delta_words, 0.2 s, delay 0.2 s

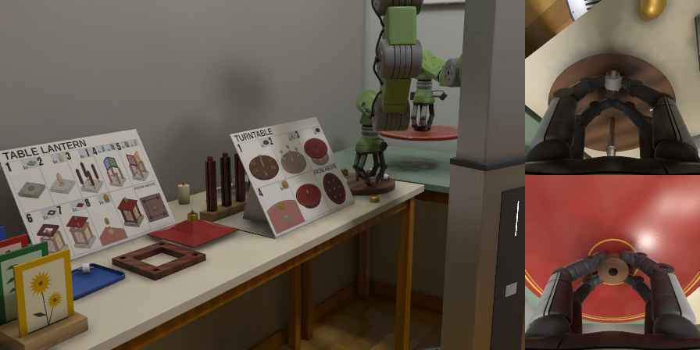R 620 347 2294, 0 100 0, -60 0 -80, 17, tips 19 -15 145, 18 18 145, -18 20 145, -18 -18 145. L 353 466 1942, 0 100 0, -93 0 -37, 18, tips 18 18 147, 18 -16 147, -18 -6 143, -18 6 143. Base. Camera 514, 0 22 97, 100 2 0

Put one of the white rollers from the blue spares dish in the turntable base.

R up 2 close 16t496530482i508457474m507453466r508544470 L down 7 near 1 close 14t500488495i500518493m500506497r500494497 B500500500
